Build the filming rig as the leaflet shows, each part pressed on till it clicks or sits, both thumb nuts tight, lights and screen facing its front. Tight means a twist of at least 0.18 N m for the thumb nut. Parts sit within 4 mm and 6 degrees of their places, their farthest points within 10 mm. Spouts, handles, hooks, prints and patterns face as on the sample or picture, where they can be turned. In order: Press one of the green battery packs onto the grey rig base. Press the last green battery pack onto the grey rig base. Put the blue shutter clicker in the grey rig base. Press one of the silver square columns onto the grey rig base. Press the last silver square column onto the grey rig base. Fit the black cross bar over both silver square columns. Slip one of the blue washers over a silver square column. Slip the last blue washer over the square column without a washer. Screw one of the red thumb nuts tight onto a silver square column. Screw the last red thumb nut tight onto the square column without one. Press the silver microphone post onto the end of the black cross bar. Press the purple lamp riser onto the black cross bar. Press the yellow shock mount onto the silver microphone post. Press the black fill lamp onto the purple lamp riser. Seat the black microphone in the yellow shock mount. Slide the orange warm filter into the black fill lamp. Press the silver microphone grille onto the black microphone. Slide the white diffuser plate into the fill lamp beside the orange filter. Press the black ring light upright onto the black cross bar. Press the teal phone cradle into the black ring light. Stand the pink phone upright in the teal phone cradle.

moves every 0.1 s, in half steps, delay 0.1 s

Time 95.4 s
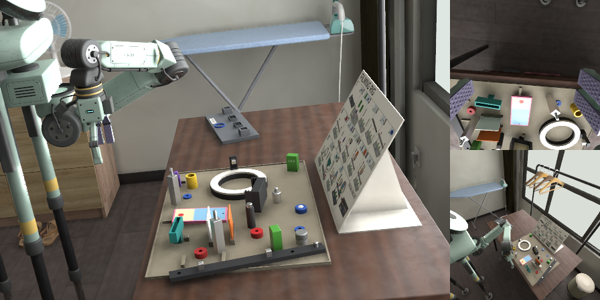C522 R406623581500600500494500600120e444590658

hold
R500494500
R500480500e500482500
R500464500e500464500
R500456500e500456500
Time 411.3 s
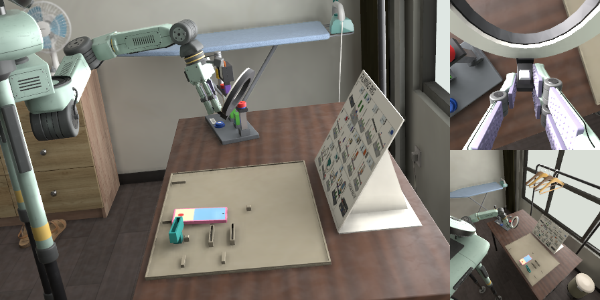C522 R471636692530595488464500407019e369591722

R497492548492472473500
R497492548493472475500
R499492548494472474500
R500494549498472473500
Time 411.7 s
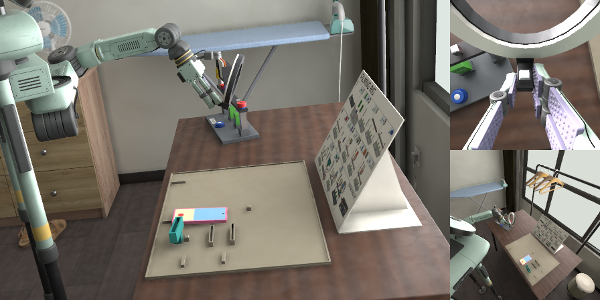C522 R471634703550586492485499401019e354596723

R500496549499472475500
R502496551501472474500
R507498553503472473500
R511502551503474473500
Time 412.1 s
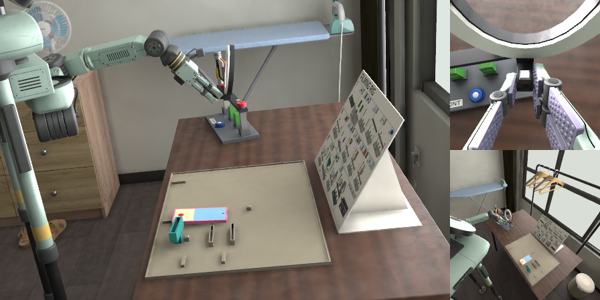C522 R471633714566575504507500400019e343601722

R517508545502478478500
R524514536502482484500
R531518525503490490500
R530518512
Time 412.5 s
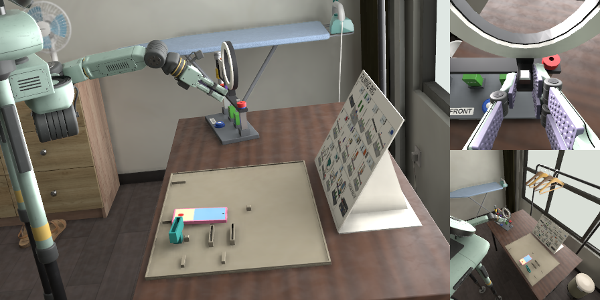C522 R476635723575564516522499402019e340607721

R519512504
hold
R500498500
hold
R500500500
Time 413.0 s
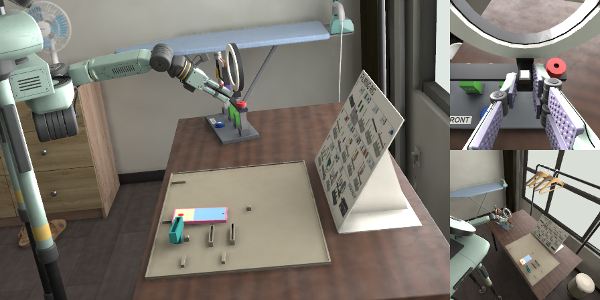C522 R479637724575564517522499403019e343609723

R500508500
R499514498503498501500
R499518498
R500520500
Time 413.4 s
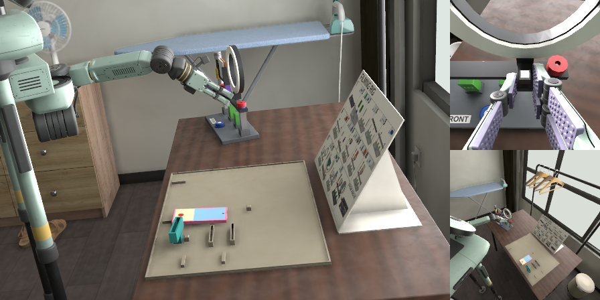C522 R479640724575564518523501403019e344610723

R501522502
R500524500
R498522501
hold
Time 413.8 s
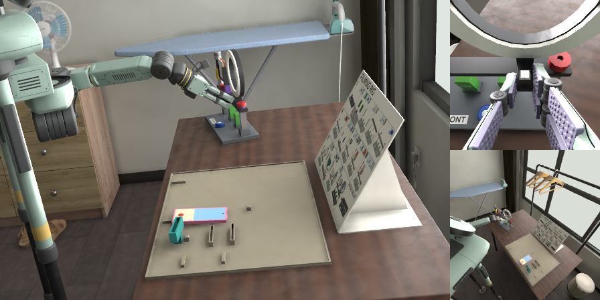C522 R479643724576562519523501403019e343612723

hold
hold
hold
R500506500499500503500
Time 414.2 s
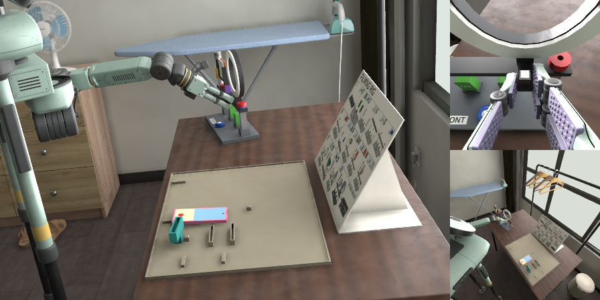C522 R479643724576562519523501403019e343613723

R500500500500500500511
hold
R500498500
hold
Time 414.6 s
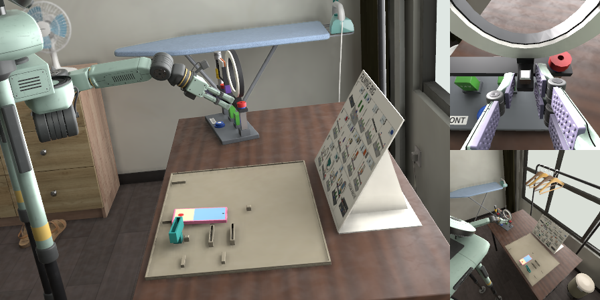C522 R479643724577562519523501403029e342614723

R500498500
R497488499
R497472499500500500470
R497450499
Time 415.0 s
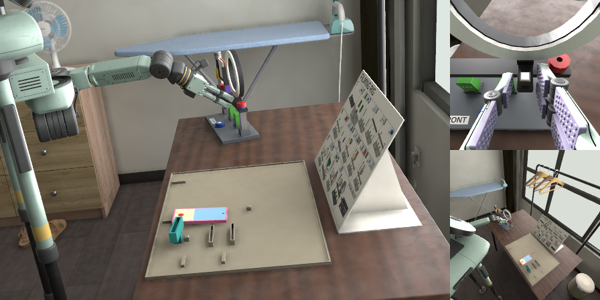C522 R479641724576562519523501403030e342613722

R503434501
R515434507499500503500
R530444512497500503500
R541470517497500503500
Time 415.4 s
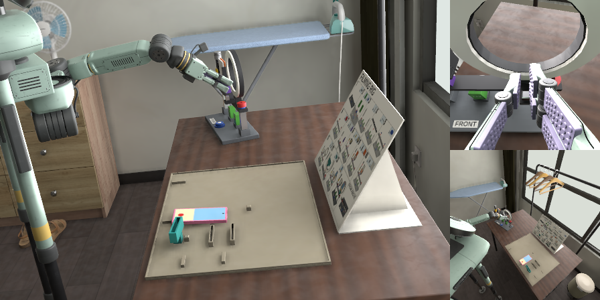C522 R481627725576563518523500403006e345605722

R543496518499500503500
R535518514
R521528509
R508526503
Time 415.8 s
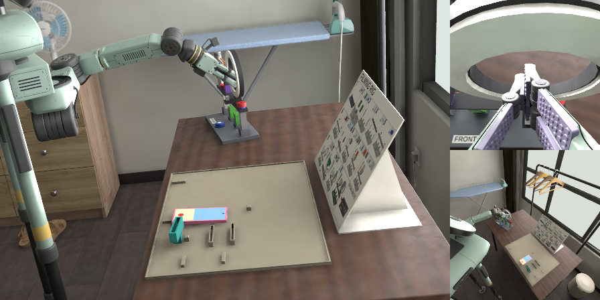C522 R489628728575564517523500403000e354603724

R504522500
R502526499
R504534499
R504540499
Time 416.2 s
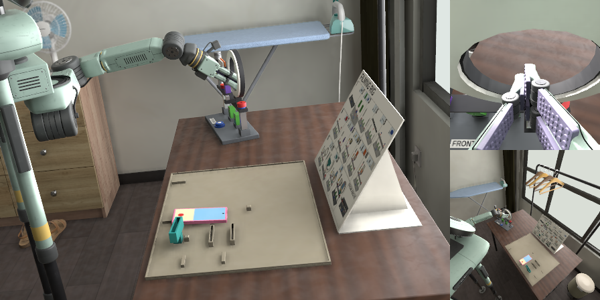C522 R490629729576563518523500403000e354605724

R506538498
R504540500
hold
hold
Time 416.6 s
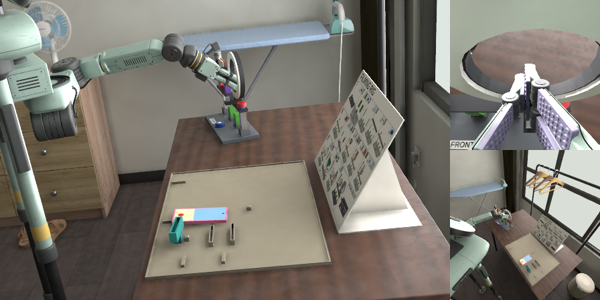C522 R490630728576562518523501403000e354606724

R502516499
R497496499
R483486496
R465478492
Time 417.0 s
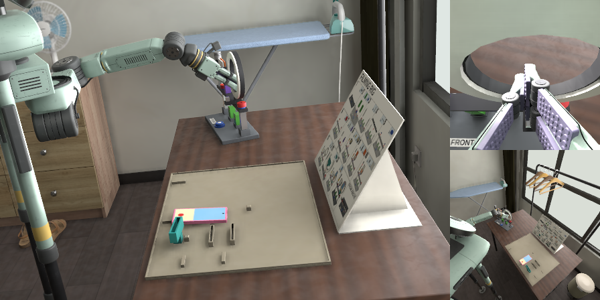C522 R489630728575564518523500403000e354605724

R444470487e449480490
R432468483
R439472480
R458480473499502503540
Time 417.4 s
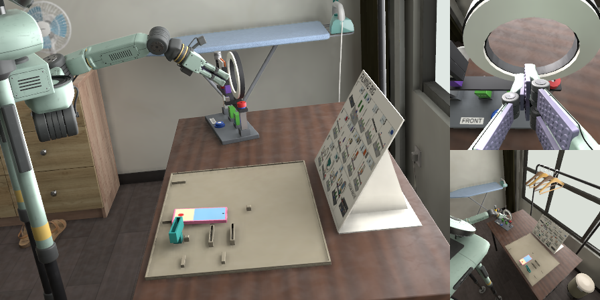C522 R477623725575564518523500403000e344602722

R485488450499504503540
R505494423500504500540
R519498405501504502540
R527502396499506503540
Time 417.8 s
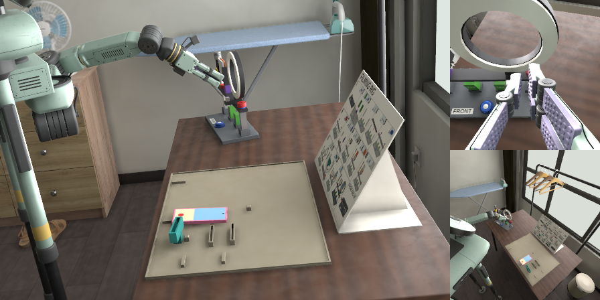C522 R474621712575564516521500402013e340599720

R528504393498506501540
R527506391500506500540
R527508391501508502540
R523508393499508503540
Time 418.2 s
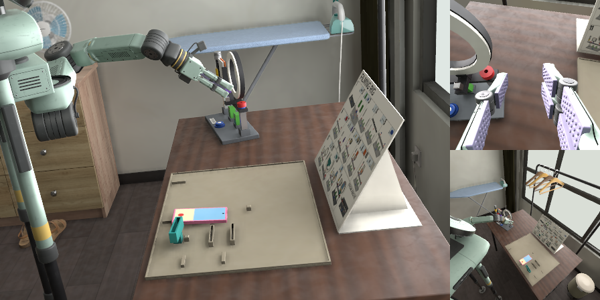C522 R480622688575565513517500401049e353592722

R521510391499506503539e576466492
R518510390498506501500
R514512390498508501500
R509512389501508502500e595494485
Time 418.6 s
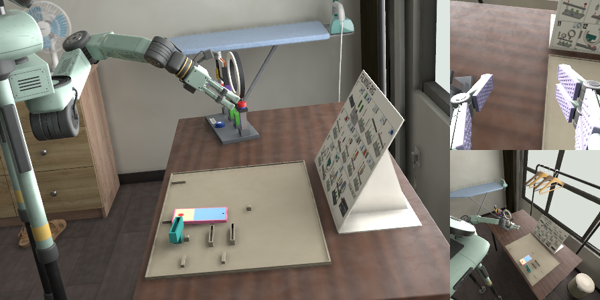C522 R485624664574566509512500401084e370586720

R505512391501506502500e602508482
R502514388498506501500e601500472
R495516391499508503500
R490514390501508502500e598500458
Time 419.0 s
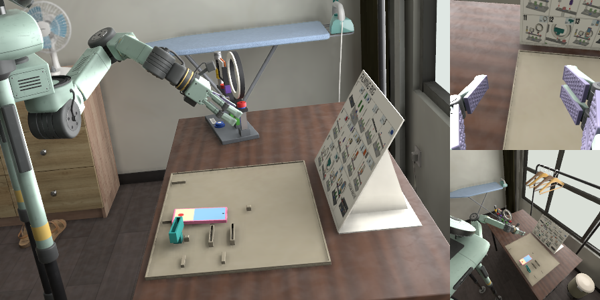C522 R486627640574567505507500400092e391585716

R484516391501508502500e602518454
R481518394499508503500
R475520394499508503500
R468518394500508500500e589506430
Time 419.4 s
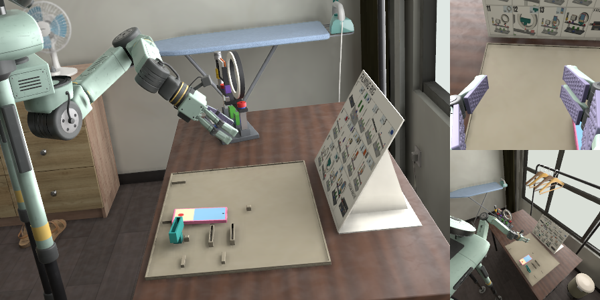C522 R482630616573568501501500400092e412585705

R463520398500506500500e590524427
R457522399499506503500e582514417
R452522403499508503500
R448522404501508502500
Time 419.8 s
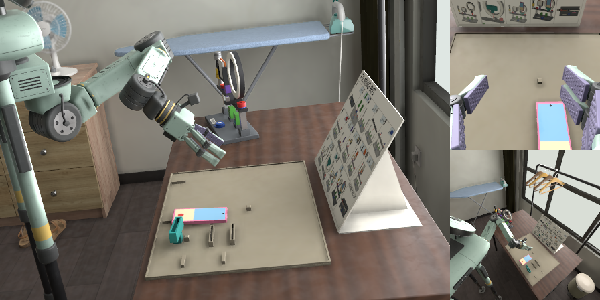C522 R473635593572569497496500400092e431587688

R446526409501506502500
R440528411499506503500
R435530414499508503500
R434532418501508502500
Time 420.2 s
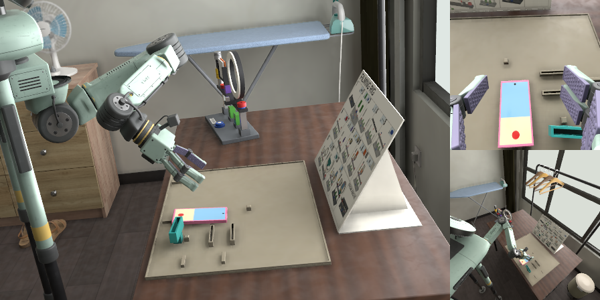C522 R461641573571570494491500400092e444585665

R435536424501506502500e524502390
R438540434499506503500e512496397
R458538456e507500429
R476532475
